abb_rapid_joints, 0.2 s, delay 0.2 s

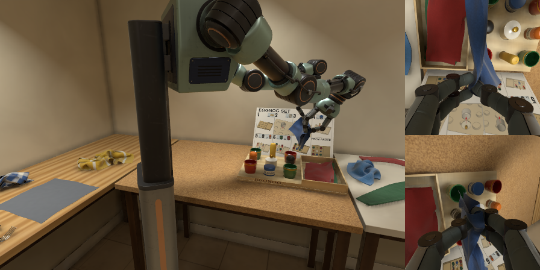R joints 51 -19 43 16 -115 -122, 536 28 247, -43 33 -84, -68 49 55, 0, tips 0 -5 146, 12 7 148, -12 8 148. L joints 54 -7 51 -7 -110 -31, 642 180 264, -8 5 -100, -82 57 9, 0, tips 0 7 144, 12 -6 145, -12 -6 145. Torso joints 861. Base. Camera -149 -767 510, 26 93 -28, 96 -28 -2
T_ROB_R: MoveAbsJ [51.3,-19.1,42.9,16.2,-114.5,-122.3], vmax, fine, tool0;
T_ROB_R: g_MoveTo 0.0;
T_ROB_R: Set_thumb [0.0,-4.9,146.3];
T_ROB_R: Set_index [11.5,7.0,147.7];
T_ROB_R: Set_middle [-11.5,8.5,147.9];
T_ROB_L: MoveAbsJ [53.9,-7.3,50.9,-6.9,-109.6,-30.7], vmax, fine, tool0;
T_ROB_L: g_MoveTo 0.0;
T_ROB_L: Set_thumb [0.0,7.1,143.5];
T_ROB_L: Set_index [11.5,-6.2,145.3];
T_ROB_L: Set_middle [-11.5,-6.2,145.2];
Set_torso [861.5];
Set_base [0.0,0.0,0.0];

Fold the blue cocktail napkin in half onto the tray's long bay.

T_ROB_R: g_MoveTo 0.4;
T_ROB_R: Set_thumb [0.0,5.4,141.6];
T_ROB_R: Set_index [11.5,-1.4,144.2];
T_ROB_R: Set_middle [-11.5,-2.0,143.9];
T_ROB_L: Set_thumb [0.0,3.4,142.2];
T_ROB_L: Set_index [11.5,-2.6,143.9];
T_ROB_L: Set_middle [-11.5,-3.2,143.5];
Set_base [0.0,-0.1,0.0];
